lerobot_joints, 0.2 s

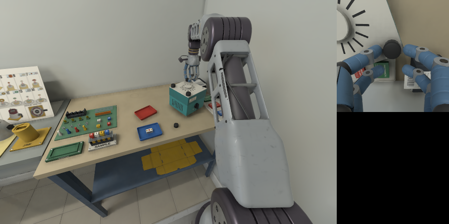R joints 18 50 50 0 81 -18, 1001 -228 169, 0 0 -100, 100 0 0, 31, tips 19 -24 146, 18 24 146, -18 23 146, -18 -23 146. Torso joints 319. Base. Head -19 39. Camera 321 162 502, 74 -26 -63, -33 -94 0
{"j1.pos": 18.3, "j2.pos": 49.8, "j3.pos": 49.6, "j4.pos": 0.1, "j5.pos": 80.6, "j6.pos": -18.5, "grip.pos": 25, "thumb_x.pos": 18.8, "thumb_y.pos": -23.6, "thumb_z.pos": 146.4, "index_x.pos": 18.4, "index_y.pos": 23.8, "index_z.pos": 146.5, "middle_x.pos": -18.4, "middle_y.pos": 23.0, "middle_z.pos": 146.1, "ring_x.pos": -18.4, "ring_y.pos": -22.8, "ring_z.pos": 146.1, "t1.pos": 319.1, "forward.pos": 0.0, "left.pos": 0.0, "turn_left.pos": 0.0, "pan.pos": -19.1, "tilt.pos": 38.8}

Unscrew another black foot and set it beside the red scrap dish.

{"j1.pos": 18.2, "j2.pos": 47.7, "j3.pos": 53.5, "j4.pos": 0.1, "j5.pos": 78.7, "j6.pos": 11.0, "grip.pos": 25, "thumb_x.pos": 18.8, "thumb_y.pos": -24.3, "thumb_z.pos": 147.1, "index_x.pos": 18.4, "index_y.pos": 23.4, "index_z.pos": 146.5, "middle_x.pos": -18.4, "middle_y.pos": 23.0, "middle_z.pos": 145.9, "ring_x.pos": -18.4, "ring_y.pos": -23.0, "ring_z.pos": 146.0, "t1.pos": 319.1, "forward.pos": 0.0, "left.pos": 0.0, "turn_left.pos": 0.0, "pan.pos": -19.2, "tilt.pos": 38.8}
